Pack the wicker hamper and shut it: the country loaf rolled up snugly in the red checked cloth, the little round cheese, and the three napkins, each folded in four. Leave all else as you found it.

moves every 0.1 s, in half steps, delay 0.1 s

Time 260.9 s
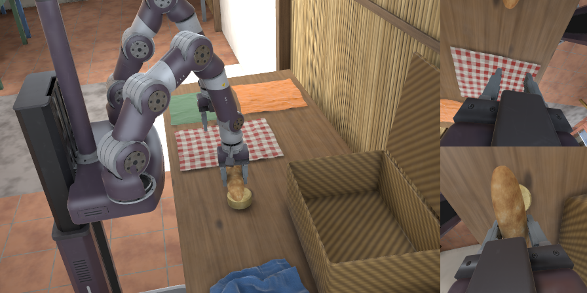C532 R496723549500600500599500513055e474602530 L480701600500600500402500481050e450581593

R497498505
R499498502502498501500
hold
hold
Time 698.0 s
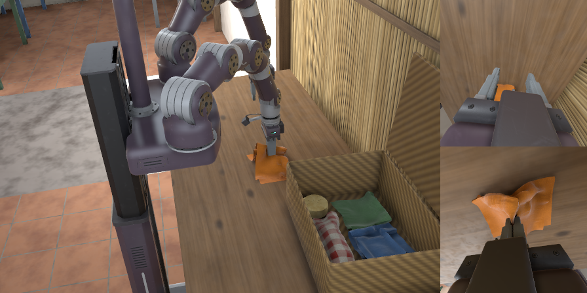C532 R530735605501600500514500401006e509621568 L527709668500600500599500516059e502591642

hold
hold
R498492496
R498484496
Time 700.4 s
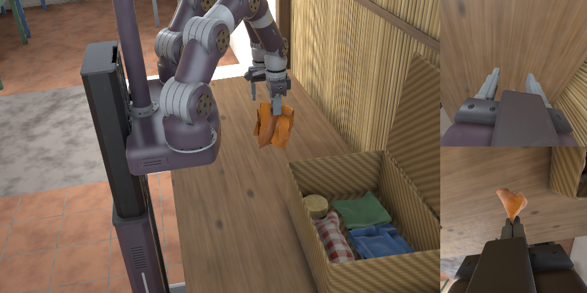C532 R535684591500600501511501401006e507576551 L527709668500600500599500516059e502591642

R512458462497504501500
R511460464
R509464465500502500500
R508468467
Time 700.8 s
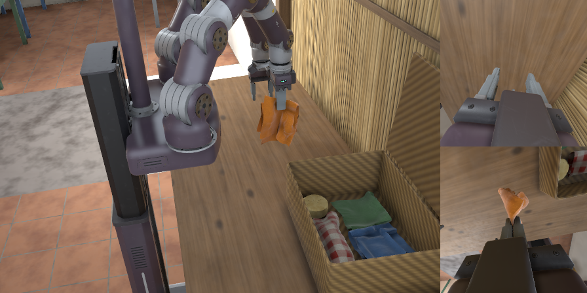C532 R537677584500600500510500400006e507570546 L527709668500600500599500516059e502591642

R508474471
R506478477498502499500
R503484485
R502490490
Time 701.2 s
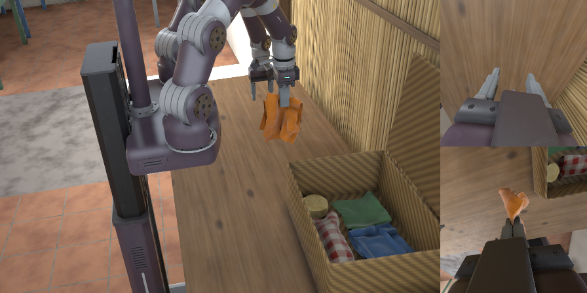C532 R539671579500600500509500400006e506566541 L527709668500600500599500516059e502591642

R500494493
hold
hold
hold
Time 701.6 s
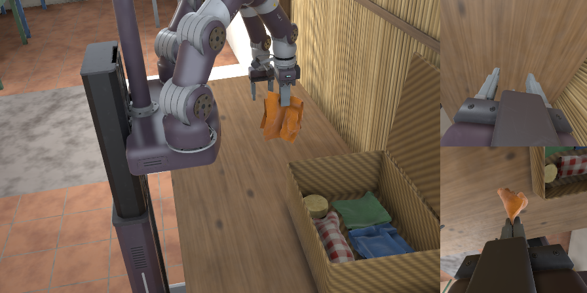C532 R540671578500600500508500400006e506565540 L527709668500600500599500516059e502591642

hold
hold
hold
hold
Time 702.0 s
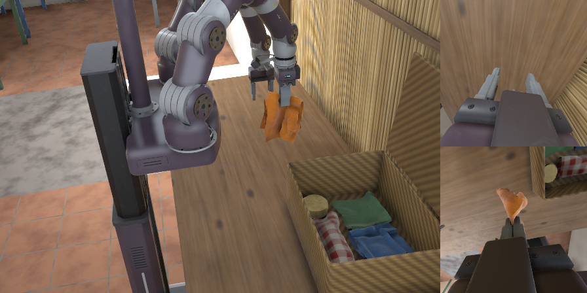C532 R540671578500600500508500400006e506565540 L527709668500600500599500516059e502591642

hold
hold
hold
hold
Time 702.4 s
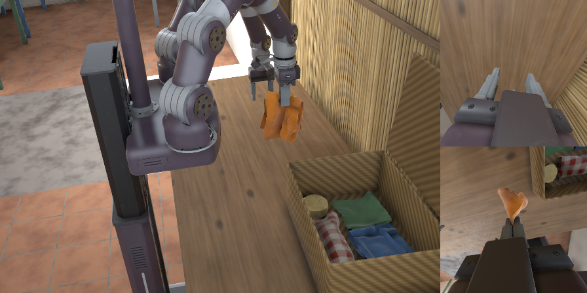C532 R540671578500600500508500400006e506565540 L527709668500600500599500516059e502591642

hold
R500498493
R504498488
R506498480
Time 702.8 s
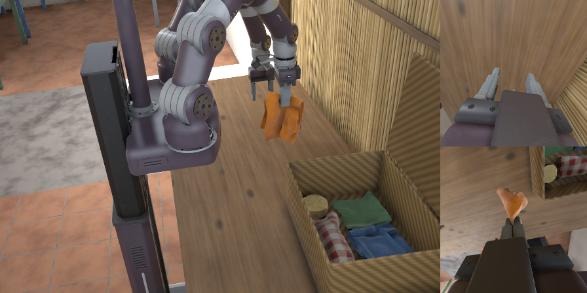C532 R540671578500600500508500400006e506565540 L527709668500600500599500516059e502591642

R510498471
R515498461
R518496456
R521496452
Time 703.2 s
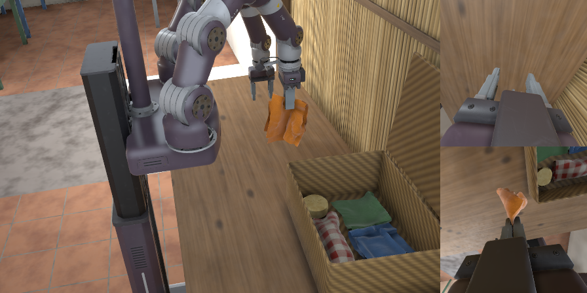C532 R544671570500600500508500400006e508564536 L527709668500600500599500516059e502591642

R523496445
R527498441
R528496439
R528496434
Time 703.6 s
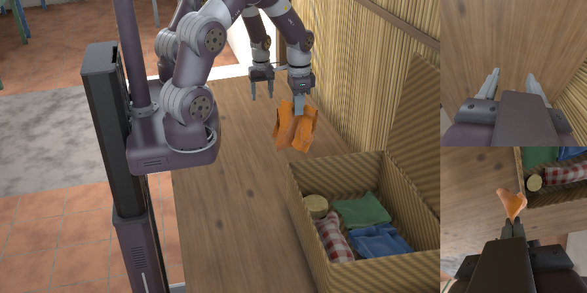C532 R550670559500600500508500400006e511562529 L527709668500600500599500516059e502591642

R529496433
R529498433
R531496434
R531496434
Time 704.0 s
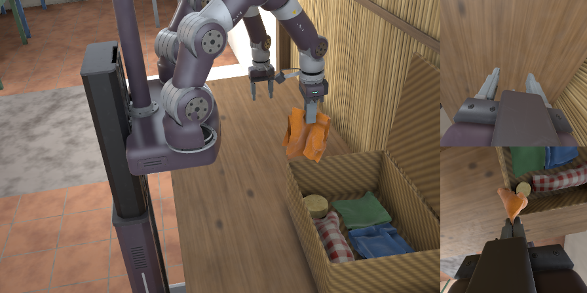C532 R556670546500600500508500400006e513562524 L527709668500600500599500516059e502591642

R530498436
R528498439
R527498443
R525498447
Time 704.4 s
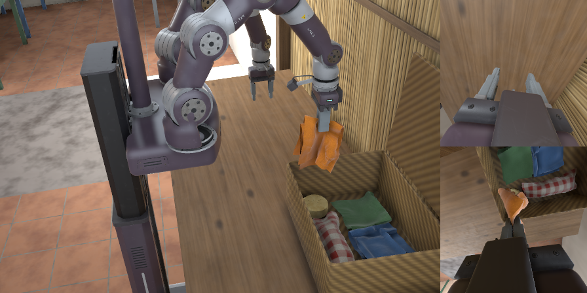C532 R563670532500600500509500400006e517562516 L527709668500600500599500516059e502591642

R525500447
R525502447
R525504447
R525506447
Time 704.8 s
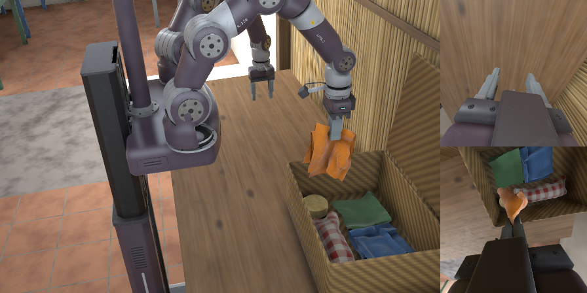C532 R568670522500600500508500400006e520563512 L527709668500600500599500516059e502591642

R525508447
R525510447
R526512448
R525512447
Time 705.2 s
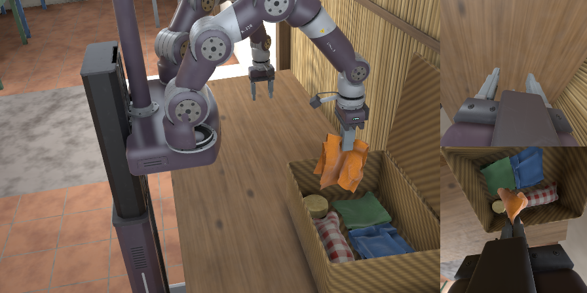C532 R575673510500600500508500400006e525566505 L527709668500600500599500516059e502591642

R524512448
R525514449
R524516448
R524514448
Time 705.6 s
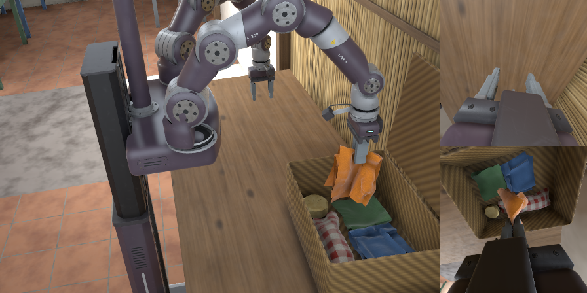C532 R581676499499600500509500400006e530571499 L527709668500600500599500516059e502591642

R525514449
R525516449499500497500
R524518448
R525520447498500496500
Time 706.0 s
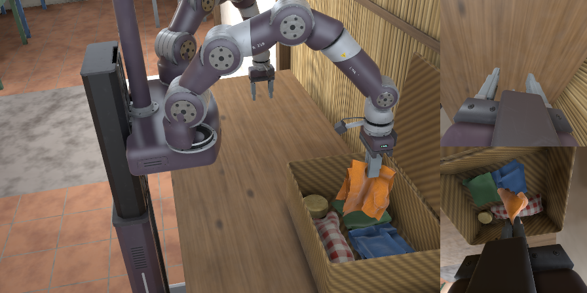C532 R586680490500600500508500400006e533575495 L527709668500600500599500516059e502591642

R528522446
R526524448499500494500
R525526449499502494500
R523528453496502495500
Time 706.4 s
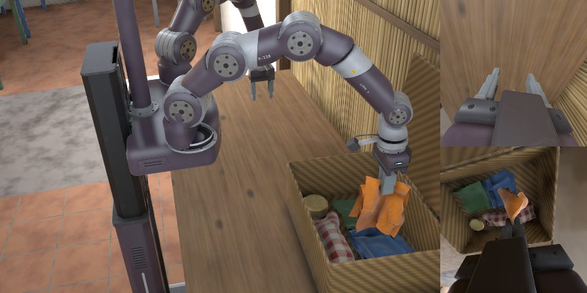C532 R593686477503600500508499400006e538583487 L527709667500600500599500516059e502591642

R521530456496500495500
R519530462496500495500
R516532470
R512540476497500498500
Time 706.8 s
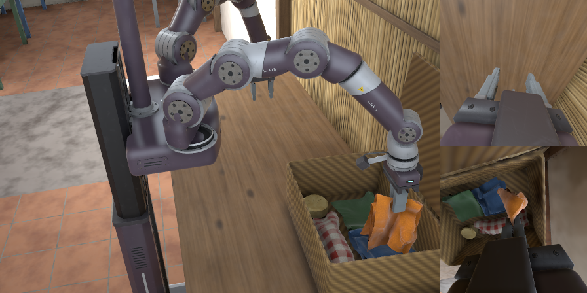C532 R598693469505600497508497400006e542591483 L527709667500600500599500516059e502591642

R508548478496500499500
R505552482494500501500
R505552486
R502544490497500501500
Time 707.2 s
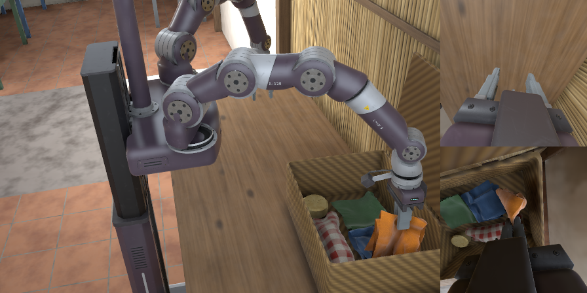C532 R599704465504600495508494400006e545602481 L527709667500600500599500516059e502591642

R501530491
R501514496
R498502499498500499500
hold
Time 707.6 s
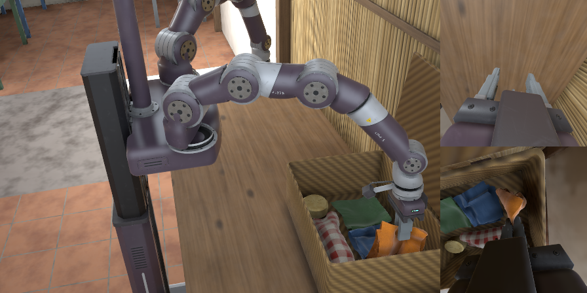C532 R600709464504600494508493401006e546606481 L527709667500600500599500516059e502591642

hold
hold
hold
hold
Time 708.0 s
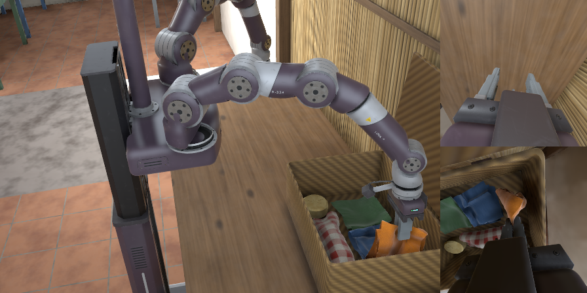C532 R600708464504600493508493401006e546606481 L527709667500600500599500516059e502591642

hold
hold
hold
hold
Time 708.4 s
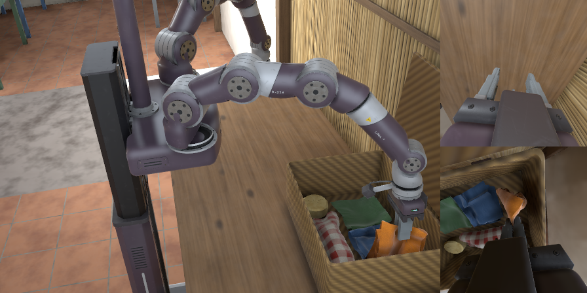C532 R600708464504600493508493401006e546606481 L527709667500600500599500516059e502591642

hold
R498506499
R497512498497500501500
R496522495494500501500
R498526496493500503500
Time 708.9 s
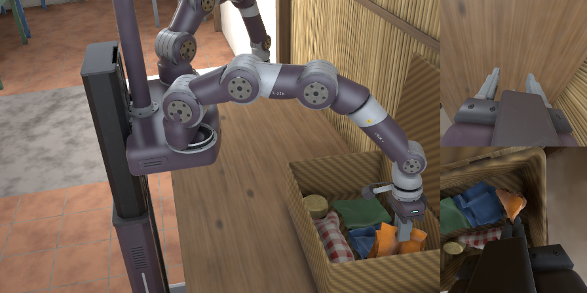C532 R600710464504600492508492401006e546608481 L527709667500600500599500516059e502591642

R498528496492502502500
R498524499493502500500
R495524507492500502500
R495520514490500500500
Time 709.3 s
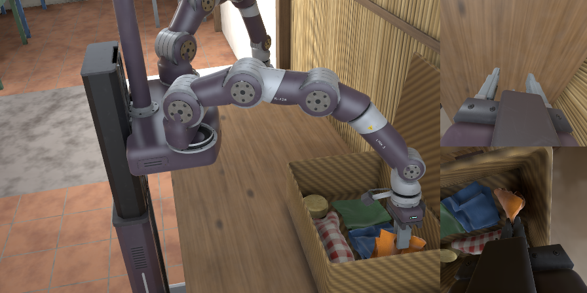C532 R600717463503599487508487401006e548613483 L527709667500600500599500516059e502591642

R495520521487500501500
R496518524487500501500
R497518525488500499500
R497518522488500499500
